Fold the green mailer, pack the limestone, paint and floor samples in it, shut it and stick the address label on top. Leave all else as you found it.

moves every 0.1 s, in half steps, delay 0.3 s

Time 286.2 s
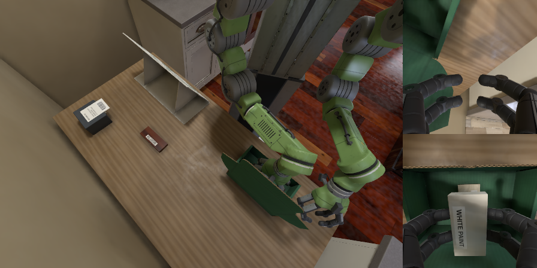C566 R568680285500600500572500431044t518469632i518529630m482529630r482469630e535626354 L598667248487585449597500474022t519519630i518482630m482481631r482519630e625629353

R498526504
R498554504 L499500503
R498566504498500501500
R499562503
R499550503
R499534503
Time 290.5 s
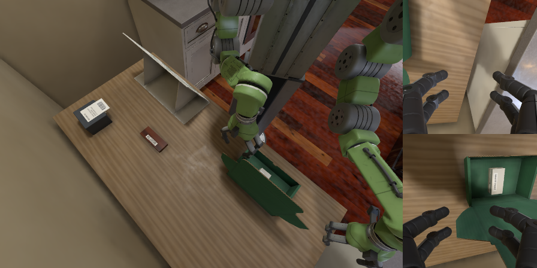C566 R535649308506597478569480430061t518461639i518538640m482538639r482461640e525620391 L611657228508597476582480446071t519544646i518457646m482456646r482543646e618618316

R410504443510500508500 L423496468513528499500
R408504444509500511500e480486416 L425498486511530498500
R410504448507500512500 L425502512507532500500
R410502448506500510500 L425506535506532501500e469508507
R410504448506500510500 L428510550504532502500
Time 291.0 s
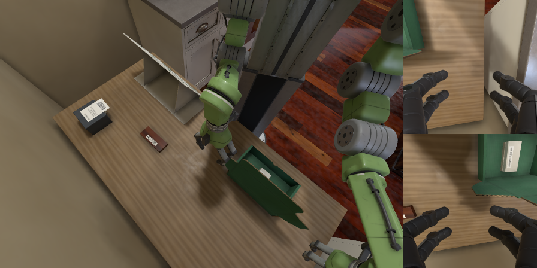C566 R512647299502599483570487430061t518461639i518538640m482538639r482461640e529619376 L590656215507599491563488424071t519544646i518457646m482456646r482543646e608606294

R411502445506500510500 L428512555504532502500
R412502442507500512500e459476424 L428512555504532502500e487508513
R412504442507500512500e458478425 L427512553504532502500
R413504444506500510500 L427512553504532502500
R413508444504500510500 L431514555506532501500
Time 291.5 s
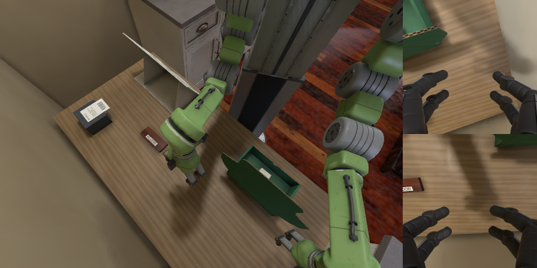C566 R489648285495599491571497429061t518461639i518538640m482538639r482461640e519617354 L572658222505600494540493409071t519544646i518457646m482456646r482543646e599607297

R417516446 L430510554504532502500
R423530449492498503500 L429512556504532502500
R431546451482498497500 L429510556504532502500
R440556453477498493500 L431510553504532502500
R449554461477498493500 L441510544504528502500
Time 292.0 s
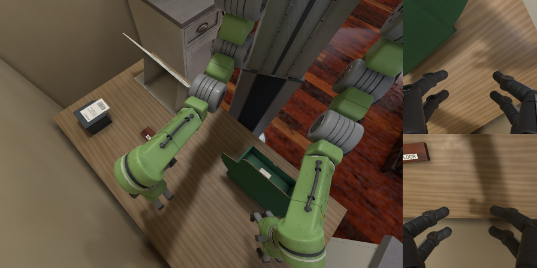C566 R463651268488599498571507430061t518461639i518538640m482538639r482461640e506612334 L549662238502600497507496400071t519544646i518457646m482456646r482543646e592609303

R462544470480498494500 L456508535504522502500
R480524484487498499500 L478502521
hold
R504496500497500502500
hold
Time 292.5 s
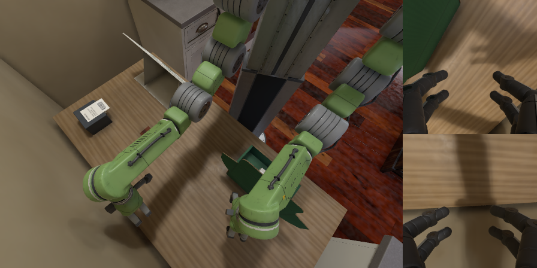C566 R447665256495598482572491431061t518461639i518538640m482538639r482461640e496614329 L532665251501600499480500402071t519544646i518457646m482456646r482543646e585609307

hold
R501500502
hold
R504498502 L503498501500502500500
R506498501
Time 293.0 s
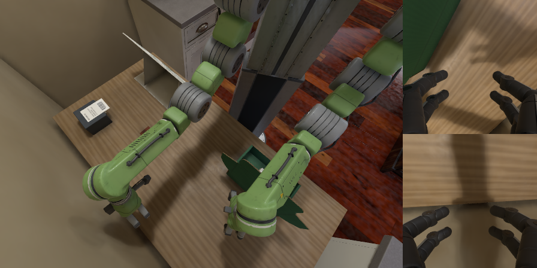C566 R446666255495598480572490432061t518461639i518538640m482538639r482461640e496615329 L531665252500600500479500402071t519544646i518457646m482456646r482543646e585609307

L504498502500500500500
L504498502
hold
hold
Re499484498 Le498500497
